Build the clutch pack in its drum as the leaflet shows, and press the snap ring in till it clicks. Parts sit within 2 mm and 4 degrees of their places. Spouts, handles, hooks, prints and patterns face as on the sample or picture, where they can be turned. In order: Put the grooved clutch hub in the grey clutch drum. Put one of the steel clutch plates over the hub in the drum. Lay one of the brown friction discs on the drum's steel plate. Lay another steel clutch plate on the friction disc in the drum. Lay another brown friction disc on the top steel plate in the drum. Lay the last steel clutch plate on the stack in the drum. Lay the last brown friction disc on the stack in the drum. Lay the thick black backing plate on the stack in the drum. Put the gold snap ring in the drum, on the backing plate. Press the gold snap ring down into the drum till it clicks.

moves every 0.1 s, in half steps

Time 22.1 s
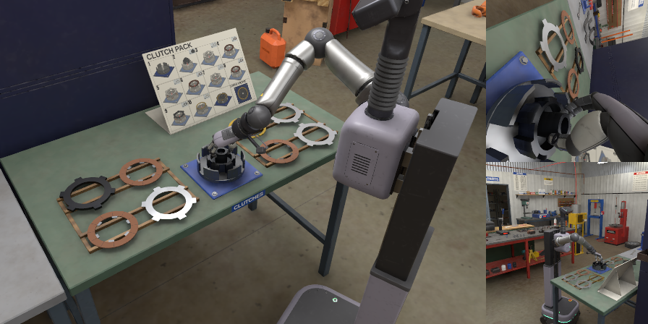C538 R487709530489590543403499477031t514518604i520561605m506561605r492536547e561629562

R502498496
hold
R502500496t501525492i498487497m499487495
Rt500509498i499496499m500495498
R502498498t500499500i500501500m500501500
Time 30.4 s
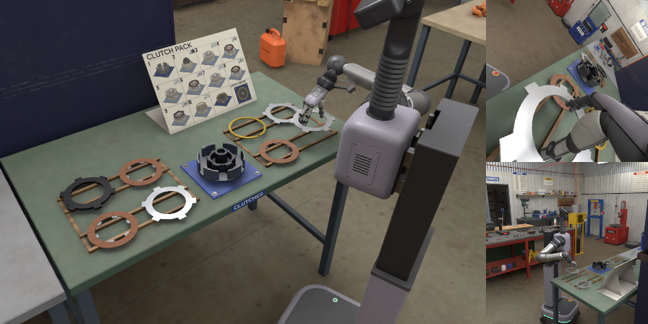C538 R568708580501600501419502442076t514497605i519586605m506585606r492534556e647679561

R398462438500516500500t502474488i501511496m499521494
R387482431500518502500t502473487m499522493
R381492429500520502500t501472486i502511495m499523493
R381498427500520502500t501471486i502512495m498524493e421342564
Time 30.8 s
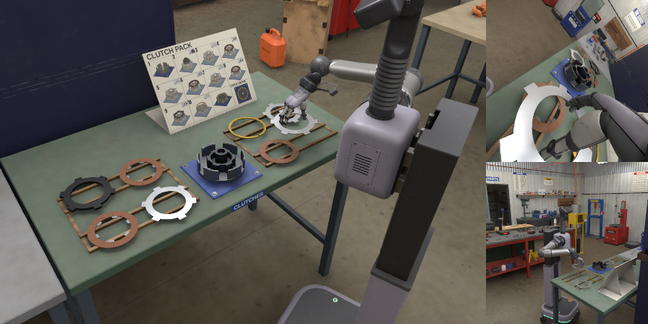C538 R547703568502600502412502452077t513497605i520587605m506585606r492534556e640665571

R381498427500520502500t501470485m498524492
R382500425498520502500t501468484i502512495m498525492
R380500424498520502500i502512495
R380500424498520504500m498525491
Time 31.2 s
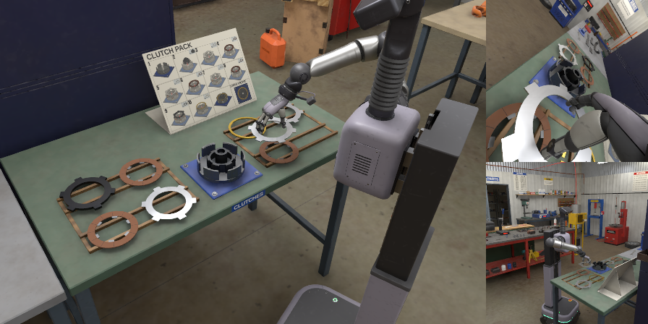C538 R528703556502600501407502463077t513498606i520588604m506587606r492534556e620636578

R378500424500518504500i502512495m497525491
R378498424500518504500t501466483i502510495m497525491
R380498424500518504500t502465483
R380498424500520502500i502508496m497526490e349446431
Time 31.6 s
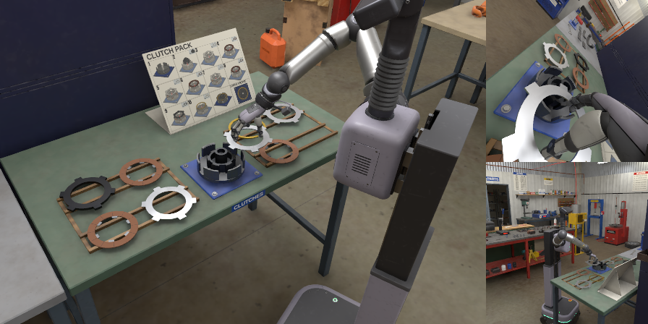C538 R507703544501600501404501474076t513499606i520588603m506587606r492534556e591620572

R384498425500518502500t502465482i501506498
R395500432500516502500t502464482i501503500m497527490
R412502444500514504500t502464481i501501500m497527489
R440512461500510504500t503464481i501501500m496528489
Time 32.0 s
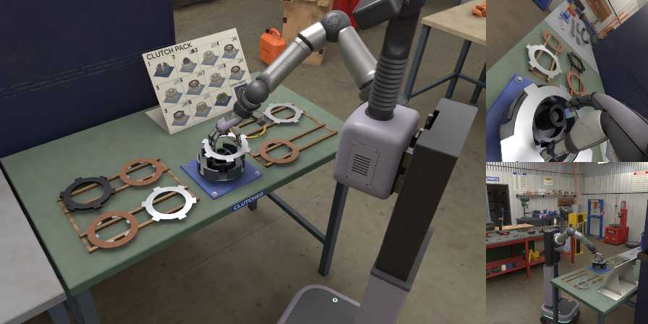C538 R490704533501600501401501483077t512496605i520586604m505585606r492534556e570616560

R464520478t503466482i501499500m497528489
R483520490t504467483i501498501
R494514495i501497501m497531489
R498506498t505468483i500496501m497532488
